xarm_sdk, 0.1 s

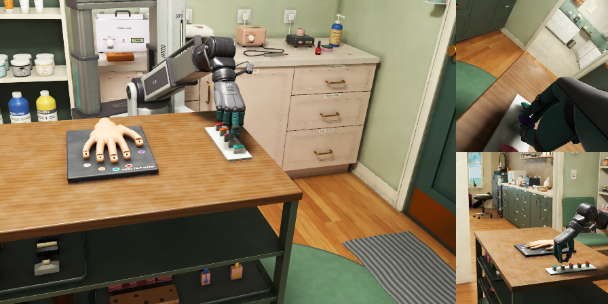R 720 -127 54, 1 0 -100, 93 -37 1, 13, tips 15 34 122, 23 61 123, 6 62 123, -8 28 66, -17 30 58. Camera 1547 -851 524, -68 59 -44, 63 78 6
arm.set_servo_cartesian([720.2, -126.9, 54.2, 179.6, -0.1, 68.2])
arm.set_gripper_position(116)
arm.move_thumb(15.3, 33.8, 122.3)
arm.move_index(23.4, 61.3, 122.6)
arm.move_middle(6.1, 61.6, 123.3)
arm.move_ring(-7.6, 28.1, 65.7)
arm.move_little(-16.9, 30.4, 57.5)

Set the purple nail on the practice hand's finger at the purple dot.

arm.set_servo_cartesian([720.3, -127.3, 54.4, 179.5, -0.1, 67.7])
arm.set_gripper_position(0)
arm.move_thumb(16.3, 43.9, 119.1)
arm.move_index(22.6, 56.8, 121.7)
arm.move_middle(5.9, 56.1, 120.5)
arm.move_ring(-7.7, 28.3, 64.0)
arm.move_little(-16.4, 31.1, 57.3)
